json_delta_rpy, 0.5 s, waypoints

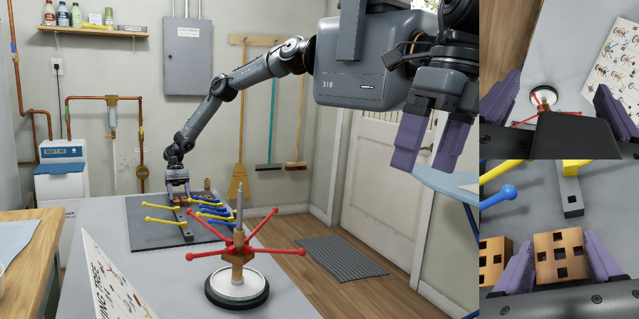R 315 -569 39, 27 68 -68, 93 -37 0, 59. L 521 413 434, 12 -10 -99, 98 -15 14, 94. Base. Camera 1037 610 550, -64 -73 -24, -76 65 4

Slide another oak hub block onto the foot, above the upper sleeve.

{"right": {"position": {"x": 23.1, "y": 33.0, "z": 74.2}, "rotation": {"roll": -0.1, "pitch": -0.1, "yaw": 5.2}, "grip": 0.53}, "left": {"position": {"x": -0.1, "y": -0.4, "z": -0.2}}}
